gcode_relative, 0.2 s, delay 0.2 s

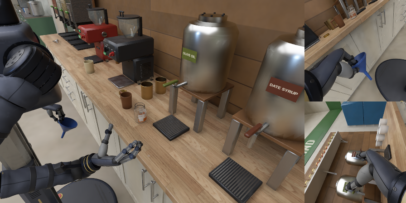R 234 -373 1149, 71 16 68, 27 -96 -6, 96, tips 15 -12 123, 21 105 125, 4 107 125, -13 107 122, -28 104 103. L 100 268 844, 6 -29 -95, -86 46 -20, 0, tips 15 -39 124, 22 -53 126, 5 -51 125, -10 -43 56, -22 -42 51. Camera 67 -764 1557, 49 67 -55, 81 -59 0

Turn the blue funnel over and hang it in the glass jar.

T1 G91 G1 X-0.6 Y-0.7 Z11.4
T2 G91 G1 X0.0 Y0.2 Z10.8
T2 M100 (index) -0.7 2.6 -2.3
